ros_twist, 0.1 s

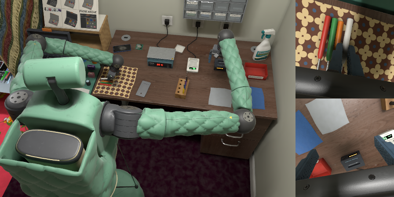R 724 -649 430, 0 0 -100, 21 98 0, 110. L 694 88 194, 0 42 -91, 100 0 0, 11. Base. Camera -483 -491 1673, 57 15 -81, 19 -98 -5

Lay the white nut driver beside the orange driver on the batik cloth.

right_twist: {linear: {x: 0.000, y: 0.000, z: 0.000}, angular: {x: 0.00, y: 0.00, z: 0.00}}
right_gripper: {position: 0.110}
left_twist: {linear: {x: -0.006, y: 0.005, z: -0.005}, angular: {x: 0.00, y: 0.00, z: 0.00}}
left_gripper: {position: 0.023}
cmd_vel: {linear: {x: 0.000, y: 0.000}, angular: {z: 0.00}}
